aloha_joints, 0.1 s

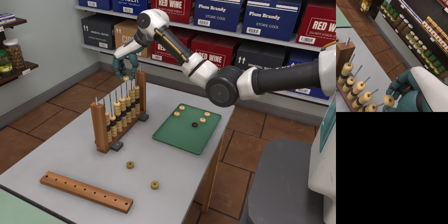R joints 57 7 66 21 -89 -24, 673 -240 223, 0 0 -100, 90 44 0, 18, tips 15 30 124, 22 63 126, 4 63 125, -13 57 121, -28 60 109. Torso joints 370. Base. Camera 166 441 650, 36 -74 -57, -88 -46 4
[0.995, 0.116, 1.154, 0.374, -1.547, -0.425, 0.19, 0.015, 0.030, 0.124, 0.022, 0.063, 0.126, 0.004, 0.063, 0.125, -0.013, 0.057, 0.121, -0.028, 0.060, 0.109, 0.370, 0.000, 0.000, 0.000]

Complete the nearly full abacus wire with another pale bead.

[0.979, 0.115, 1.141, 0.374, -1.518, -0.434, 0.03, 0.016, 0.040, 0.122, 0.021, 0.055, 0.124, 0.004, 0.061, 0.124, -0.013, 0.058, 0.121, -0.028, 0.060, 0.109, 0.370, 0.000, 0.000, 0.000]
